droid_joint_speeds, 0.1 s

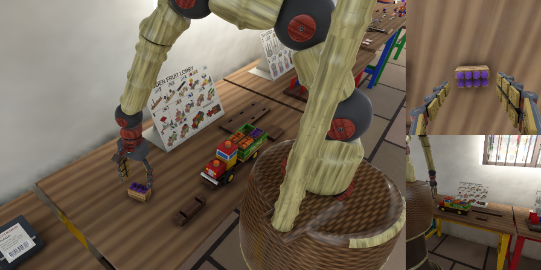R joints -37 33 39 84 0 23 93, 478 334 89, 0 0 -100, 83 55 0, 86. Torso joints 387. Base. Camera -237 570 871, 64 -46 -62, -55 -83 4

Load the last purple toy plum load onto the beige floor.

[0.00, 0.06, 0.01, -0.04, 0.00, -0.03, 0.00, 0.35, 0.000, 0.000, 0.000, 0.00]
